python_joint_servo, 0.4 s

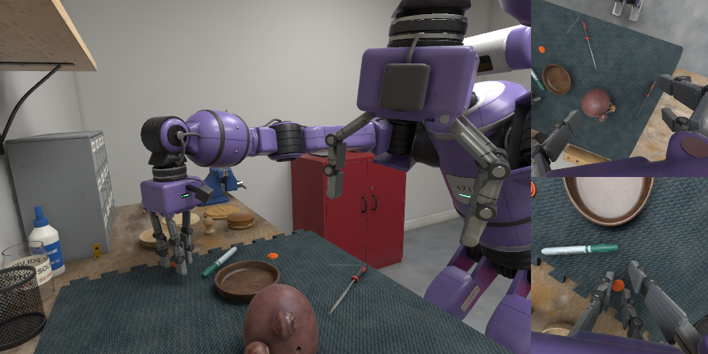R joints 117 37 -59 39 -102 99 -91, 789 -108 50, 0 0 -100, 88 47 0, 21. L joints 147 87 -97 94 -62 92 -112, 595 256 215, 3 -13 -99, -51 85 -13, 128. Torso joints 354. Camera 847 494 327, -38 -90 -20, -91 40 -5
right.servo_j([2.046, 0.645, -1.034, 0.683, -1.785, 1.725, -1.591])
right.gripper.move(0.021)
left.servo_j([2.574, 1.514, -1.700, 1.636, -1.089, 1.609, -1.956])
left.gripper.move(0.128)
torso.move(0.354)

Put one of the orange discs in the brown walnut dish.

right.servo_j([2.022, 0.717, -1.006, 0.962, -1.746, 1.792, -1.392])
right.gripper.move(0.015)
